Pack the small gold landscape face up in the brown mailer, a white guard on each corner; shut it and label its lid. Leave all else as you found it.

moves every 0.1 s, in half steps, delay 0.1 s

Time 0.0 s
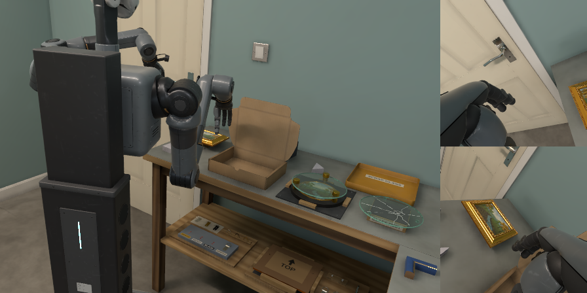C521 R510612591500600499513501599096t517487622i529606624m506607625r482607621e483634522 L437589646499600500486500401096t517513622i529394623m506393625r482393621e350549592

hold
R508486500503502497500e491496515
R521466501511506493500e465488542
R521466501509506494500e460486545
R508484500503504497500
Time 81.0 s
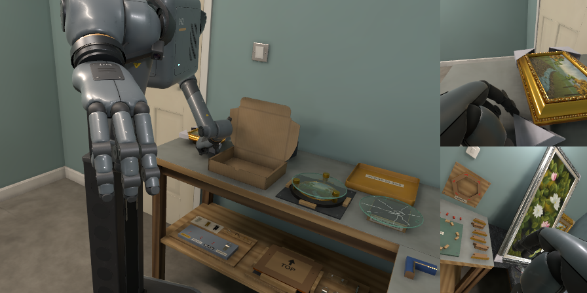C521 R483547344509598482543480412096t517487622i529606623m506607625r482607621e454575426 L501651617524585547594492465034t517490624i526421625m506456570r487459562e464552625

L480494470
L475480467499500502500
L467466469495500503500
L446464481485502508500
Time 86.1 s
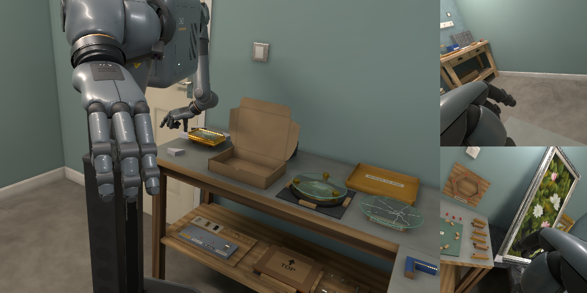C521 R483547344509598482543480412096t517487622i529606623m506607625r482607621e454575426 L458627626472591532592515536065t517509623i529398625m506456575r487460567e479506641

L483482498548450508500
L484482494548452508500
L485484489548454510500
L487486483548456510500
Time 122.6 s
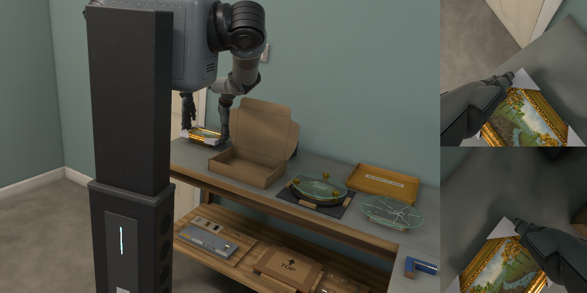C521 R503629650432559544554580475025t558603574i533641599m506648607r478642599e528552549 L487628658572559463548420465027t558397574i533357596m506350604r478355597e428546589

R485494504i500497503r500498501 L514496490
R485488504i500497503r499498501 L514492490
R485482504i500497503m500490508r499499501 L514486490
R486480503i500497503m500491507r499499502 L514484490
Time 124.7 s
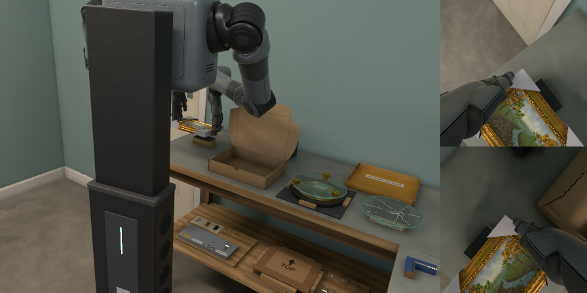C521 R491612628433559545554580474026t558603574i533642597m506649605r478643598e541568529 L476611636571559462548420464026t558397574i533357596m506350605r478355597e390550581

R504496410i501496504m500488510r499498502e503542408 L528498398
R529496420503500505500i501496504m500488510r498498502e507534407 L552498406
R548496430i501495504m500488511r498498502e524518415 L569500416496504493500
R560496443i501496504m500489510r498498501e536506425 L583500429
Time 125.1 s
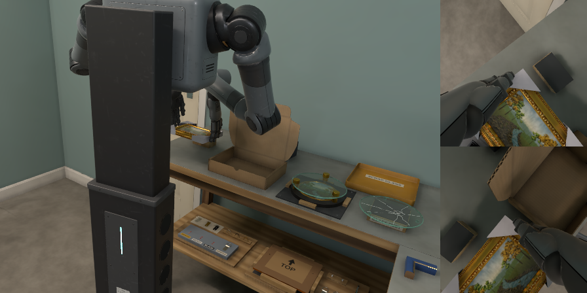C521 R493612608434559546554580474025t558603574i533641598m506648606r478642599e544576510 L478611617571560462548420464026t558397574i533357596m506350605r478355597e382552574

R566498452i501496504r498499501e538500430 L589502438
R568498458504500507500i501496504r498499501e535494433 L590500442
R566498458i501496504m500489509r498499501e533490436 L590498442
R565498456i501496504m500491508r498498501e531488436 L590500440
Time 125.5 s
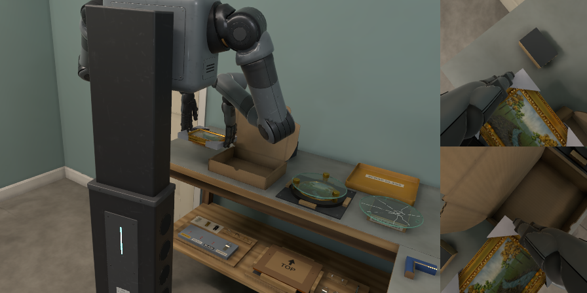C521 R509612596434559546553580473025t558603574i533641598m506648606r478642599e553575495 L494612605570559461547420463026t558397574i533357596m506350605r478355597e390558574

R565498456503500505500i501496504m500492507r498498501e529486437 L590500440
R564502461i501496504m500492506r498499501 L589502444
R565506463i502496504m500493506r498499502 L588504449
R564508467i502496504m500492507r498498502 L585508451
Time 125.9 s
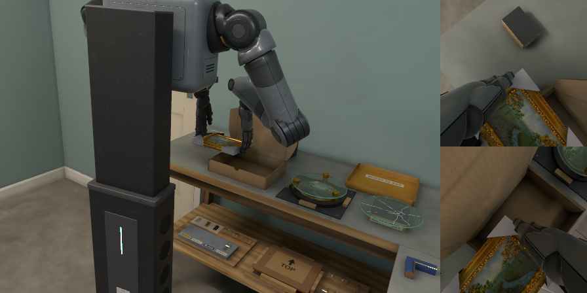C521 R525613586434559546553580473026t558603574i533642598m506649605r478642598e560572482 L511613595570559461547420463026t558397574i533357596m506350604r478355596e403562575

R560512470i501496505m500490508r498498502 L583512454
R557514473i502495505m500488510r498498502 L580514457
R554516476i501495505m500487511r498498502 L576514458e560506493
R543512481i502495505m500489510r498498502 L563510465
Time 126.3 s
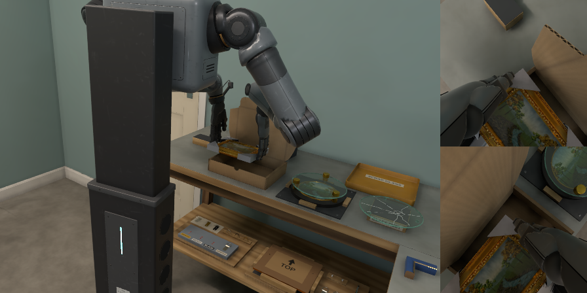C521 R541616578434559546553580473026t558603574i533642597m506649605r478643598e563568472 L526616587570559461547420463026t558397574i533357596m506350604r478355596e417565574

R528508489i502496504m500490509r498498502 L551506473496502493500
R509504496i502496504r498498502 L532500479
Ri502496505r498498502 L517496485496500493500
Ri502496505m500491509r498498502
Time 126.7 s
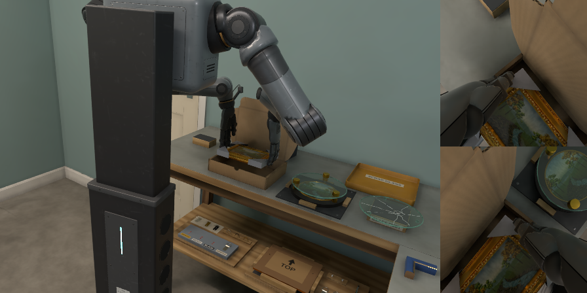C521 R550618574434559546553581473026t558603574i533642597m506649605r478643598e565565468 L535618583570559460547420463027t558397574i533357596m506350604r478355597e425565573

Ri502495505r498498502
Ri502495505r498498502
Ri502495504m500488510r498498502
Ri502495504m500489509r498498502
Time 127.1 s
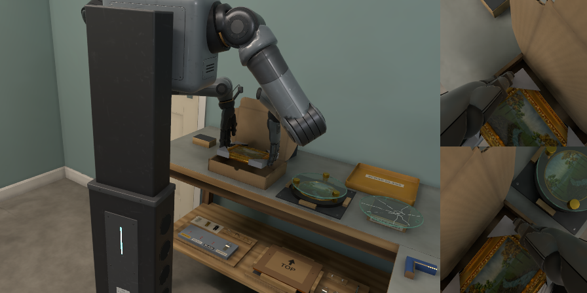C521 R550618574434559546553580473026t558603574i533642598m506649605r478643598e565565468 L535618583570559460547420463027t558397574i533357596m506350604r478355597e425565573

Ri502496504m500490508r498498502
Ri502496504m500490508r497498502
R487498507i502496504m500489509r497498502 L510498491
R490510509503498505500i502496504m500488510r497498502 L512508491
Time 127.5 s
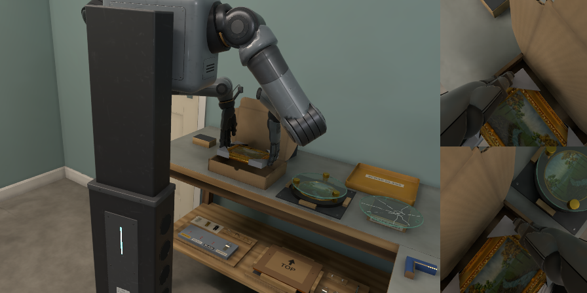C521 R550618574434559546553580473025t558603574i533642598m506649605r478642598e565565468 L535618583570559460547420463027t558397574i533357596m506350604r478355597e425565573

R490522509i502496504m500487511r497498502e497502505 L514520490496498493500
R490530509i502496504r497498501 L512530491
R490534509506498507500i502496504m500488510r497498501 L512532491
R487536505i502496504r497498501 L512534489
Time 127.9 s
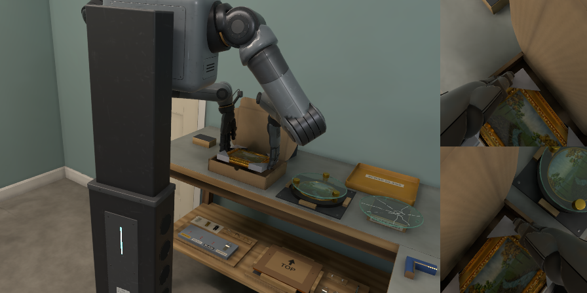C521 R550624574434559546553580473025t558603574i533641598m506648606r478642598e565565469 L535624583571559461547420464027t558397574i533357596m506350604r478355596e426566572

R487532505i502496504m500489510r497499502 L512530489
R487526507503500505500i502496504r497499502 L512524489
R487520507i502496504m500489510r497499502 L512516489
R487514507i502496504r497498501 L512512489
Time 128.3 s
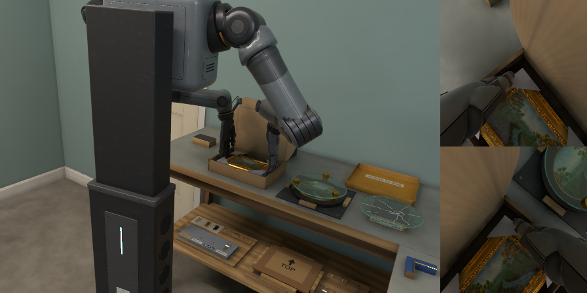C521 R550631574433559545553580474025t558603574i533641598m506649606r478642599e563567469 L535631583571559461547420464027t558397574i533357596m506350604r478355597e427567570

R487510505i503496504m500488510r497498501 L512510489
R487506505i503496504r497498501 L512504489
Ri503496504m500489509r497498501
R489498507i503496504m500490508r497499501
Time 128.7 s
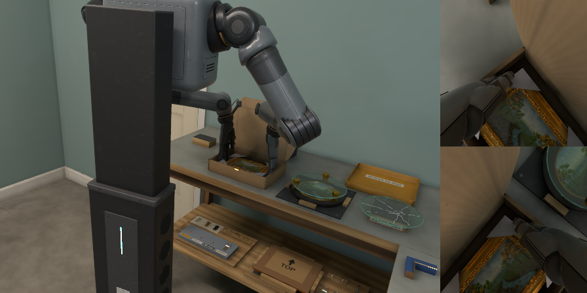C521 R550633574433559545553580474025t558603574i533641598m506648606r478642599e563567470 L535633583571559461547420464027t558397574i533357596m506350604r478355596e427568569

Ri503496504r497499501
Ri503496504r497499501
Ri500499501m500494505r500501500 Li500501500m500510509r500501500
Ri500502498m500505495 L512496489497500495500m500497497
R489498505503500503500m500505495r500500501 Li500501501m500496496r500500499
R491500504m500504496r500500501 L508498492499500496500i500500501m500497496r500501501
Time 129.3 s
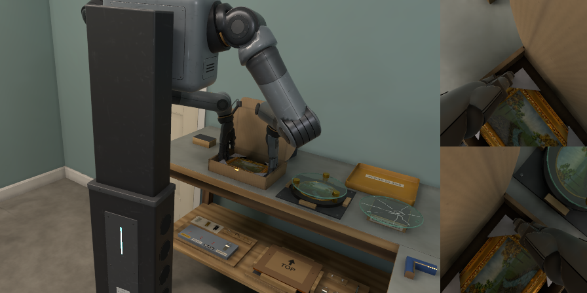C521 R550633575433559545553581474027t558603574i533643596m506651603r478644597e562567470 L535633583571559461547420464027t558397574i533357595m506349603r478355596e428568569

R495502503500500500500r500499502 L505500495500500500500i500502503r500501502
R497502503499500496500m500500501r500499502 L503502497500500502500
R499502502499502496500i500497503m500498502r500499501 L502502500503500503500m500500501r500502503
R498500500500502498500i500497504r500498502 L500502498i500504504m500501502r500504504
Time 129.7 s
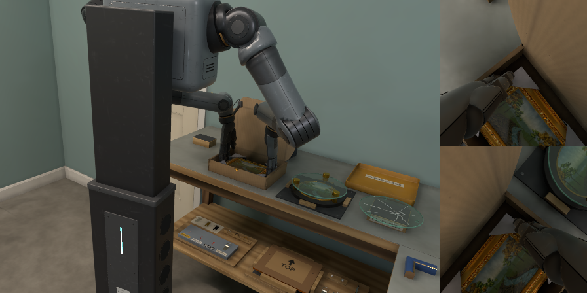C521 R549634575434560545555580473030t558603574i534645594m506655599r478646595e562568471 L536634583570560461548420463029t558397574i534355594m506346599r478353594e429568569

R500500500498500499500i500497504r500498502 L501500498500500502500i500504504r500503504
R498500500500500498500 L501500498500498502500i500503504r500504504
R499498502500500498500r500499501 Li500503504
R499498502i500498502r500500499 L501500496500500500500
